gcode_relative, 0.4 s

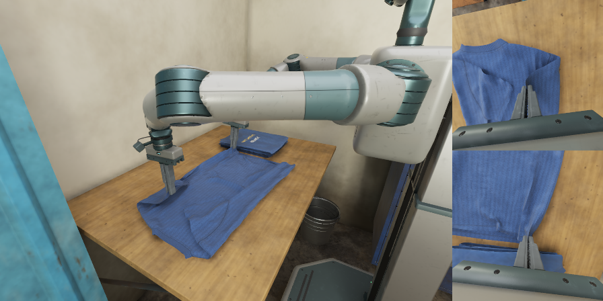R 684 -152 50, 9 0 -100, 100 1 9, 3. L 653 349 67, -7 0 -100, 100 1 -7, 3. Base. Camera 109 849 538, 48 -78 -41, -85 -52 -1

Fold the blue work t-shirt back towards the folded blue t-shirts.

T1 G91 G1 X-26.9 Y0.7 Z19.8 A0.1 B-4.5 C0.0 S0.5
T2 G91 G1 X-37.4 Y1.7 Z25.0 A-0.4 B-3.2 C0.1 S0.1
